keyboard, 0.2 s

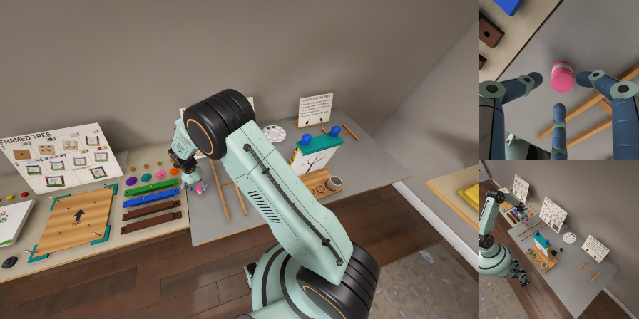R -210 706 378, 1 100 -1, 85 0 53, 48, tips 0 -32 146, 28 16 147, -28 16 147. Base. Head -17 53. Camera 1562, 0 79 61, 100 0 0

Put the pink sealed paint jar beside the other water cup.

> f1 w1
